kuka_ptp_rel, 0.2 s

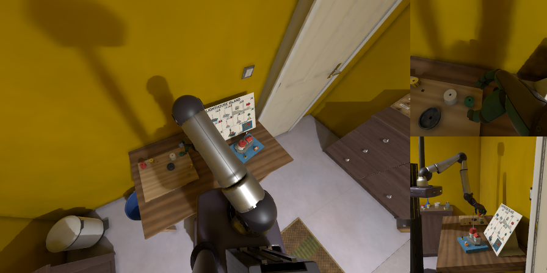R joints -36 65 -13 109 -25 -41 59, 483 276 924, -8 44 -89, 98 19 0, 58, tips 15 10 125, 24 83 125, 7 83 125, -10 40 66, -22 39 59. Torso joints 878. Base. Camera 14 152 1751, 56 -3 -83, -5 -100 0

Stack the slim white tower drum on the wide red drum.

PTP_REL {A1 -4.81, A2 3.75, A3 0.63, A4 -5.35, A5 6.86, A6 3.75, A7 -1.63}
GRIP(57.6)
